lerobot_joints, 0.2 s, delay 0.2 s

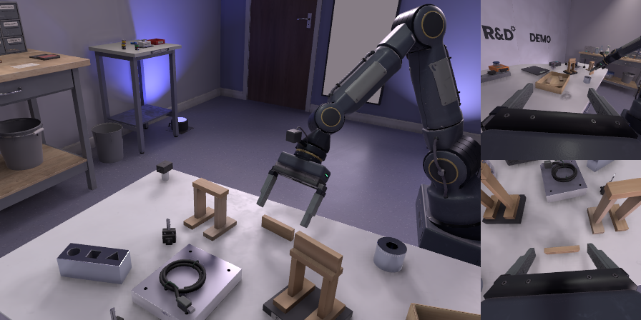R joints -62 -7 -112 111 17 19 126, 373 -553 52, 61 -21 -77, -33 -94 0, 104. L joints 15 2 -15 125 72 78 45, 386 175 185, 45 -89 -7, -89 -45 0, 110. Torso joints 406. Base. Camera 1036 -404 493, -84 -32 -43, -37 93 3
{"right_j1.pos": -62.3, "right_j2.pos": -6.7, "right_j3.pos": -111.9, "right_j4.pos": 110.6, "right_j5.pos": 16.6, "right_j6.pos": 19.2, "right_j7.pos": 126.4, "right_grip.pos": 95, "left_j1.pos": 14.9, "left_j2.pos": 2.3, "left_j3.pos": -15.3, "left_j4.pos": 125.3, "left_j5.pos": 72.1, "left_j6.pos": 78.4, "left_j7.pos": 44.6, "left_grip.pos": 100, "t1.pos": 405.7, "forward.pos": 0.0, "left.pos": 0.0, "turn_left.pos": 0.0}

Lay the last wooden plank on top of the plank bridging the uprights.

{"right_j1.pos": -69.7, "right_j2.pos": -9.7, "right_j3.pos": -117.9, "right_j4.pos": 110.3, "right_j5.pos": 10.3, "right_j6.pos": 16.9, "right_j7.pos": 131.3, "right_grip.pos": 95, "left_j1.pos": 14.9, "left_j2.pos": 2.3, "left_j3.pos": -15.3, "left_j4.pos": 125.3, "left_j5.pos": 72.1, "left_j6.pos": 78.4, "left_j7.pos": 44.6, "left_grip.pos": 100, "t1.pos": 405.7, "forward.pos": 0.0, "left.pos": 0.1, "turn_left.pos": 0.0}
